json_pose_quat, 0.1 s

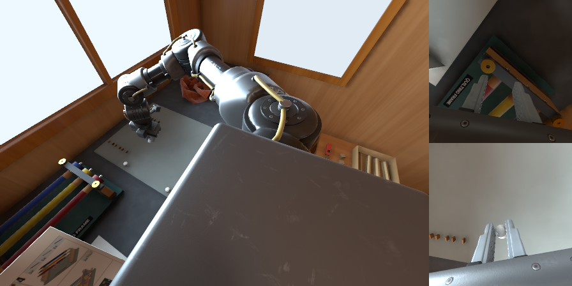R 567 -379 97, 18 -9 -98, -97 -20 -16, 18. L 629 235 167, -1 0 -100, 91 42 0, 40. Base. Head -64 53. Camera 83 -67 705, 26 -55 -80, -90 -44 0
{"right": {"position": [0.567, -0.379, 0.097], "rotation": [0.022, -0.768, 0.632, -0.099], "gripper": 0.018}, "left": {"position": [0.629, 0.235, 0.167], "rotation": [0.003, -0.537, -0.844, 0.001], "gripper": 0.040}, "base": [0.000, 0.000, 0.000], "head": [-1.120, 0.919]}

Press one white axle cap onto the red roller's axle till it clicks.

{"right": {"position": [0.576, -0.342, 0.105], "rotation": [0.080, -0.756, 0.648, -0.031], "gripper": 0.000}, "left": {"position": [0.636, 0.235, 0.165], "rotation": [0.003, -0.458, -0.889, 0.001]}}
